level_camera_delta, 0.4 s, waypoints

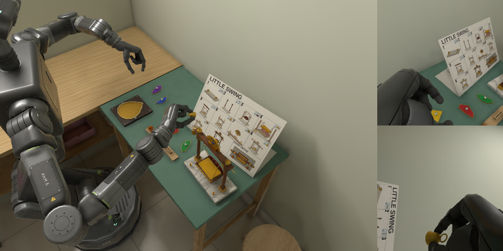R 7 741 660, 83 35 44, -27 -44 86, 5, tips 15 31 124, 16 57 125, 6 45 62, -10 42 56, -22 42 51. L -228 796 976, 21 82 -53, -94 1 -35, 16, tips 15 -25 125, 15 -69 125, 6 -43 74, -10 -40 66, -22 -39 59. Base. Camera 1110, 0 77 63, 100 0 0

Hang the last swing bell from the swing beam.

R558510439503551522495t502514495i502487495m500500500r500500500l500500500 L500500500500500500501t500500500i500500500m500500500l500500500 B500500500
